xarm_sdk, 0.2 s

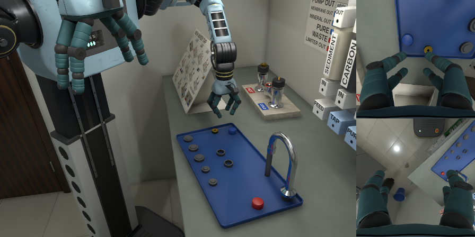R 366 -187 445, 0 0 -100, 0 100 0, 112, tips 19 -66 131, 19 66 131, -19 66 131, -19 -66 131. L 287 339 88, -1 0 -100, -57 -82 0, 33, tips 19 24 131, 19 -25 131, -19 -24 131, -19 24 131. Base. Camera 717 -435 586, -56 66 -51, 79 61 -7
right.set_servo_cartesian([366.2, -186.9, 444.8, -180.0, -0.1, -180.0])
right.set_gripper_position(850)
right.move_thumb(18.6, -65.9, 131.2)
right.move_index(18.6, 65.7, 131.2)
right.move_middle(-18.6, 65.7, 131.2)
right.move_ring(-18.6, -65.7, 131.2)
left.set_servo_cartesian([287.2, 338.6, 87.7, 180.0, 0.4, -34.8])
left.set_gripper_position(249)
left.move_thumb(18.6, 24.3, 131.4)
left.move_index(18.6, -24.6, 130.5)
left.move_middle(-18.6, -24.0, 130.8)
left.move_ring(-18.6, 23.8, 131.1)
base.move(0.0, 0.0, 0.0)

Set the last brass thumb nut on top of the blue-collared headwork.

right.set_servo_cartesian([366.0, -187.1, 444.5, -180.0, -0.1, -180.0])
left.set_servo_cartesian([284.9, 299.1, 55.2, 179.7, 0.2, -36.3])
left.set_gripper_position(248)
left.move_thumb(18.6, 25.0, 131.4)
left.move_index(18.6, -24.5, 130.6)
left.move_middle(-18.6, -24.2, 130.8)
left.move_ring(-18.6, 23.6, 131.2)
